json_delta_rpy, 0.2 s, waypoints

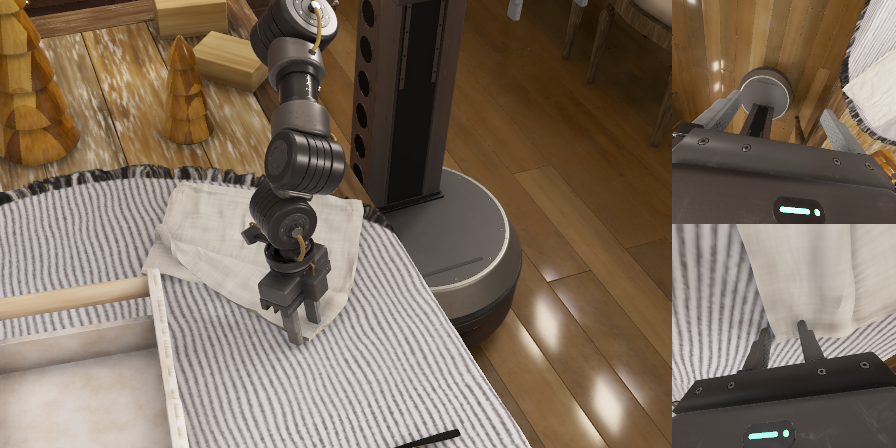R 635 -560 15, 13 10 -99, -57 82 1, 37. L 448 -89 352, 0 0 -100, 0 -100 0, 110. Camera 1446 -900 1037, -66 31 -68, 40 92 3

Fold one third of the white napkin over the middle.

{"right": {"position": {"x": 2.1, "y": -3.6, "z": -0.4}, "rotation": {"roll": -0.1, "pitch": 0.1, "yaw": 0.0}, "grip": 0.20}, "left": {"position": {"x": 0.3, "y": -0.1, "z": -0.1}}}
